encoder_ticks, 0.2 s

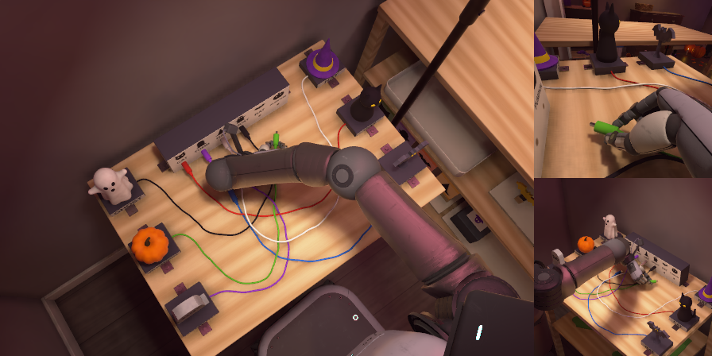R joints 87 7 47 59 82 98 26, 553 -180 31, 46 -49 -74, -73 -68 0, 2, tips 13 30 105, 13 50 106, 5 38 53, -8 36 47. Torso joints 761. Base. Camera 270 95 1064, 21 -19 -96, -63 -77 1
3043,2127,2586,2722,2981,3160,2343,2,13,30,105,13,50,106,5,38,53,-8,36,47,761,0,0,2048

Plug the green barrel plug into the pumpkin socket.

3116,2192,2558,2885,2921,3113,2335,0,13,43,101,15,37,102,5,38,53,-8,35,48,761,0,0,2048
